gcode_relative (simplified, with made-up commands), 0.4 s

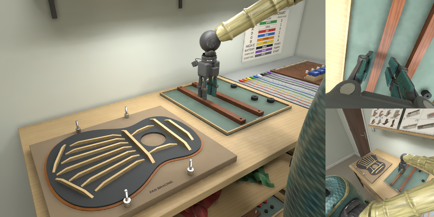R 685 -286 63, 0 0 -100, -20 -98 0, 42. Base. Camera 63 554 501, 66 -60 -45, -68 -73 -2

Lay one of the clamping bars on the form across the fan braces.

G91 G1 X-0.5 Y-0.3 Z-27.7
